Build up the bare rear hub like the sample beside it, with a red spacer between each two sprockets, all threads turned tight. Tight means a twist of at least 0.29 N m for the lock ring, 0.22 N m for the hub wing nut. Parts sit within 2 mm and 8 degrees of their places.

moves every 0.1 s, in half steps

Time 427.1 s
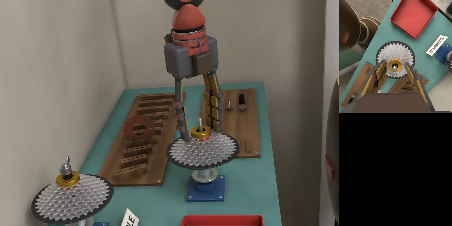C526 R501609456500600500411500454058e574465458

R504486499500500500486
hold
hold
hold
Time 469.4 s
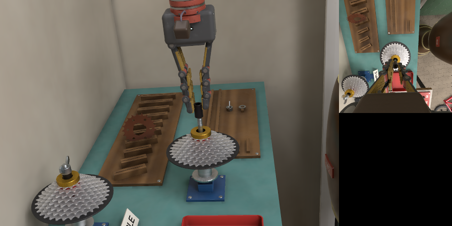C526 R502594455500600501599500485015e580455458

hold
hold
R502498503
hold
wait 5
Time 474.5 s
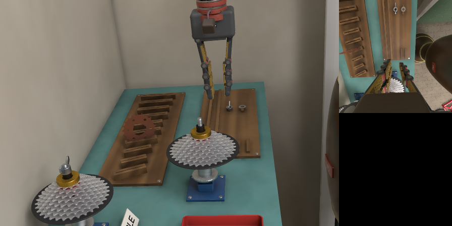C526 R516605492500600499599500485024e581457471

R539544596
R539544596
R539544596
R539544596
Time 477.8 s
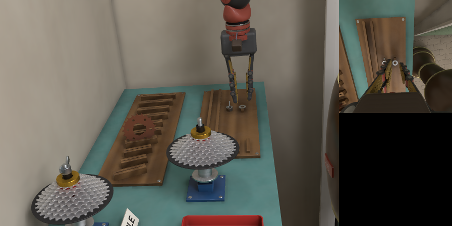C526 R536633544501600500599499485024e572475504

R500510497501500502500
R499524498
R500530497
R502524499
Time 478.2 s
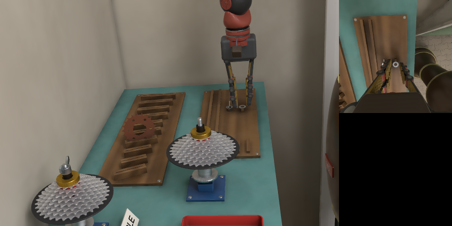C526 R536638544500600500599500485024e570478506

R502512499
hold
hold
R502498496501500502491
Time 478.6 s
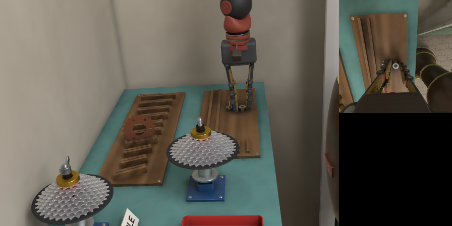C526 R536640544500600500599500485024e569479507

hold
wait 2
R502496499
hold
hold
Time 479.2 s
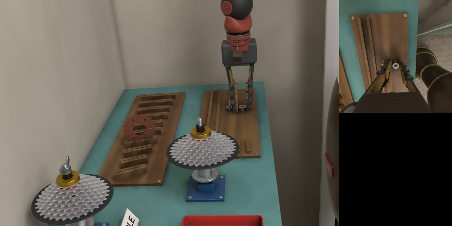C526 R535640544499600500599501485024e570479507

hold
hold
hold
hold
R502496499500500500496
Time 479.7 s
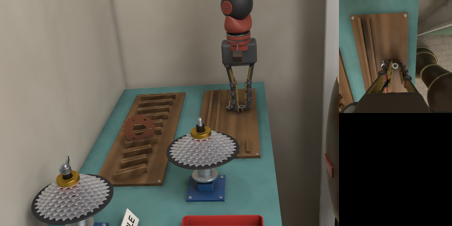C526 R535640544499600500599501485018e570479507

R502494499
R502478496
R499462488
R489454461
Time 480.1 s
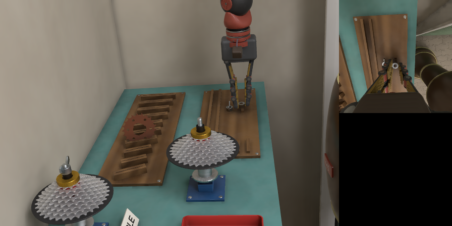C526 R535636544499600500599501485017e571476505

R476456431
R468456414500502500500
R466456411
R465454409
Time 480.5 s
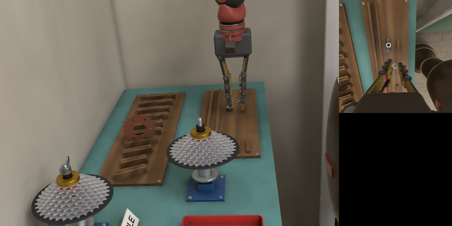C526 R529627527500600502599501484017e572469492

R466454408
R469456408497502500500
R466456408
R466456408
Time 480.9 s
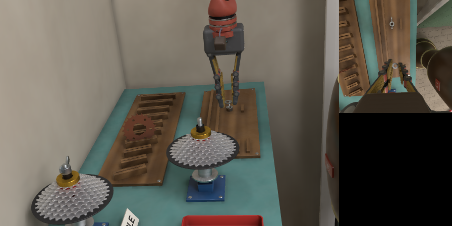C526 R521618507500600502599500483017e574463479

R466456408
R466458408
R465456409496502501500
R466456408
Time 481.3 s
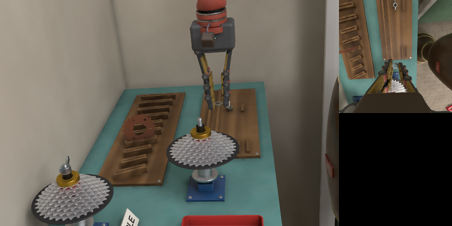C526 R514609486500600501598501482017e577458469

R465456409
R466456411
R466456411497502500500
R468460417
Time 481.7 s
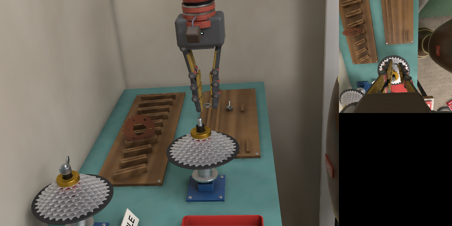C526 R506600466500600501598501481017e580456461

R475470429
R483494453
R490514477
R498516494
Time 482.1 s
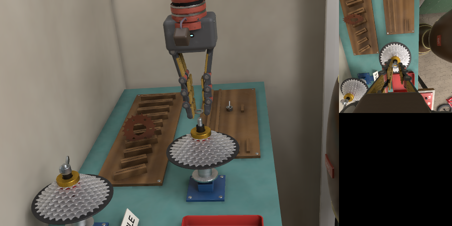C526 R502598455500600500598500481017e577456458

hold
hold
hold
hold
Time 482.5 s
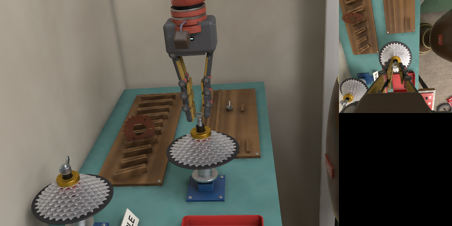C526 R502599455500600500598500481017e577456458

hold
R501498504
R501498504
R501498504
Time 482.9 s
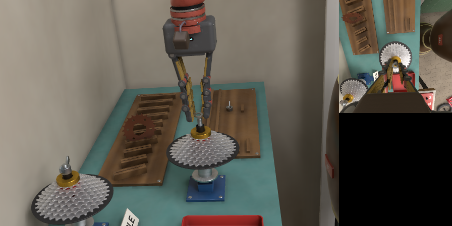C526 R501599455500600500598500481017e576456458

hold
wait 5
R504498502
R506502501
R506506501
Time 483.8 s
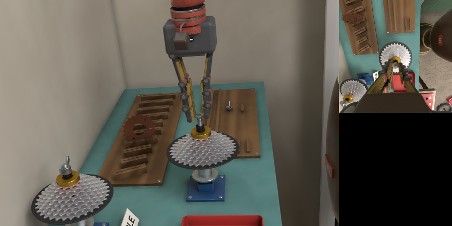C526 R502599455500600500598500481017e576457458

R504508502
R504508502
R501508502
R501508502
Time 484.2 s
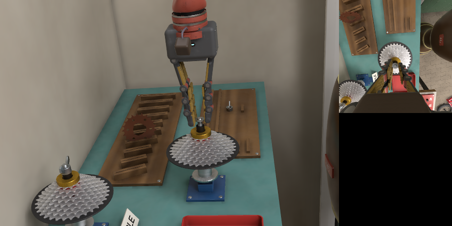C526 R502602455500600500598500481017e575457458

R503508500
R504510502
R504508502
Re494512499
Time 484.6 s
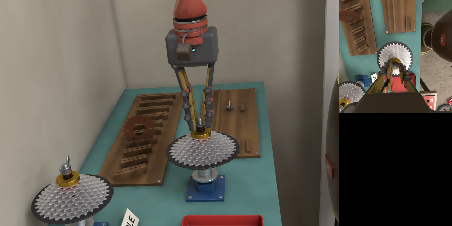C526 R502604455500600500598500481017e573458458

R501500502
hold
hold
R504498502500500500510
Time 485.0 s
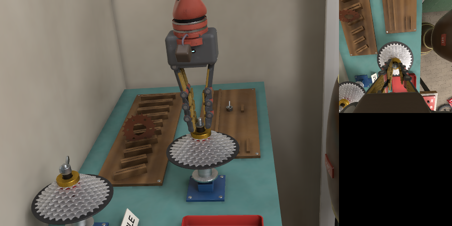C526 R502605455500600500598500481017e573459458

R504496502
hold
hold
hold
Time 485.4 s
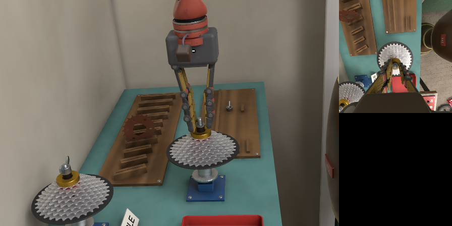C526 R502605455500600500598500481023e573459458

hold
R501494502
R501480502500498500500
R502464503500494500497
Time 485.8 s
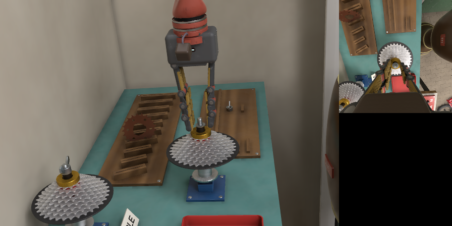C526 R502604455500600500598500481028e574458458

R504458509500482500500
R506462515500470500500
R509476526500466500500
R510490537500464500500
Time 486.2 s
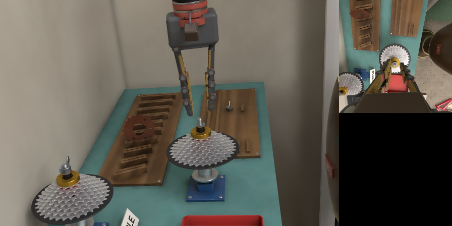C526 R503596458500600500600500501025e580455459

R512502543500462500500
R513508540500464500500
R514512539500464500500
R514512539500462500500
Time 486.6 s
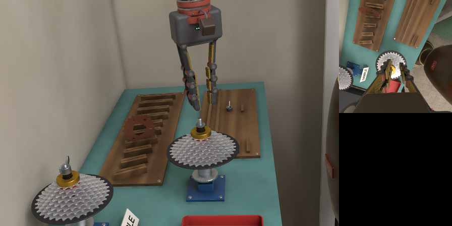C526 R505598467500600500596501529025e580456462

R513512540502462499500
R513512540502464499500
R513512540500464500500
R513512540501464502500
